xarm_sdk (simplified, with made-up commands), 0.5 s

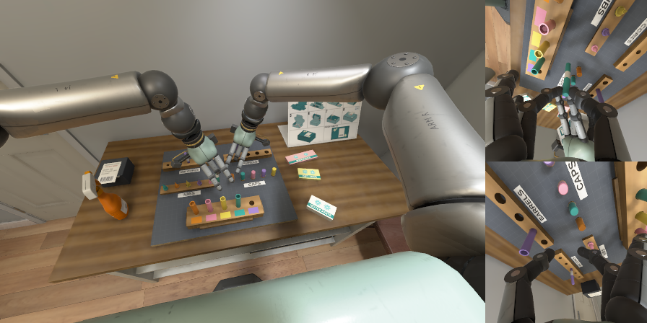R 614 -80 167, 7 26 -96, -91 42 5, 36, tips 0 -28 145, 23 101 131, 0 26 147, -23 102 129. L 507 17 230, 4 -26 -97, 94 34 -5, 6, tips 0 13 144, 23 -79 144, 0 -11 146, -23 -79 145. Base. Camera 131 -13 712, 62 -11 -78, -17 -98 0
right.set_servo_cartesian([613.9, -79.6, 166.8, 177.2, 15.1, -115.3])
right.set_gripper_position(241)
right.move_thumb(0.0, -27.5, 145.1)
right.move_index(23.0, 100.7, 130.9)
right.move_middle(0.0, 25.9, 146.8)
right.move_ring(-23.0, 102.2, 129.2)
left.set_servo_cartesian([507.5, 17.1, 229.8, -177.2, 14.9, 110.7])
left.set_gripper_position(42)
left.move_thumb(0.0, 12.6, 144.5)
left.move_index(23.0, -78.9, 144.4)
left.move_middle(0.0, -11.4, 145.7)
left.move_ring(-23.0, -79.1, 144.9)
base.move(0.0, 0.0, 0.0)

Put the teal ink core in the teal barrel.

right.set_servo_cartesian([703.9, -93.7, 152.8, 177.7, 14.8, -110.4])
right.set_gripper_position(246)
right.move_thumb(0.0, -27.9, 145.1)
right.move_index(23.0, 103.2, 128.5)
right.move_middle(0.0, 26.7, 146.6)
right.move_ring(-23.0, 102.0, 129.4)
left.set_servo_cartesian([440.9, -47.3, 237.4, -176.9, 14.9, 110.6])
left.set_gripper_position(0)
left.move_thumb(0.0, 3.5, 141.0)
left.move_index(23.0, -78.5, 144.5)
left.move_middle(0.0, 3.0, 139.5)
left.move_ring(-23.0, -78.7, 145.0)
base.move(-0.2, 0.2, 0.0)
